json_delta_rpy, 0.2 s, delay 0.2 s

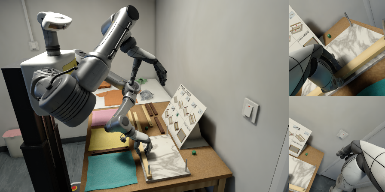R 499 -260 515, 0 0 -100, 100 0 0, 104, tips 9 -10 133, 25 112 135, 7 113 135, -11 113 131. L 479 -109 40, 2 3 -100, -99 -11 -2, 18, tips 16 -32 134, 25 -67 135, 6 -67 134, -12 -65 131. Base. Camera 465 -1010 771, 3 92 -39, 100 -4 -2

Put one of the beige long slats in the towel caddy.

{"left": {"position": {"x": -0.3, "y": 0.3, "z": -0.1}, "grip": 0.04, "thumb": {"thumb_x": 1.0, "thumb_y": 5.7, "thumb_z": 3.5}, "index": {"index_x": 0.2, "index_y": -3.4, "index_z": 1.4}, "middle": {"middle_x": 0.4, "middle_y": -1.6, "middle_z": 0.3}}}
